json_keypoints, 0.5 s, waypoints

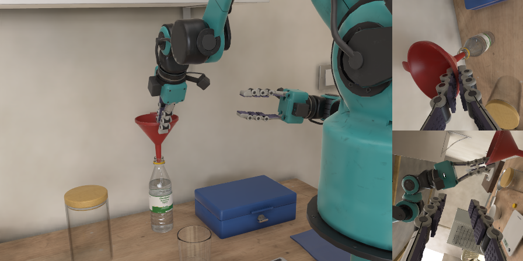R 629 -19 362, 7 99 13, 8 13 -99, 40. L 718 174 314, 53 -3 -85, -85 -1 -53, 4. Camera -231 518 570, 88 -40 -26, -42 -91 -2
{"right": {"points": [621.1, -137.3, 346.3, 626.8, -22.5, 391.8, 631.5, -14.8, 333.0]}, "left": {"points": [653.7, 177.6, 415.2, 707.4, 174.1, 307.2, 728.0, 174.2, 320.2]}}

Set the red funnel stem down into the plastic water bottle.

{"right": {"points": [621.5, -137.2, 346.1, 627.2, -22.4, 391.6, 631.9, -14.8, 332.8]}, "left": {"points": [654.3, 177.4, 379.4, 709.8, 173.9, 272.6, 726.7, 174.0, 283.2]}}
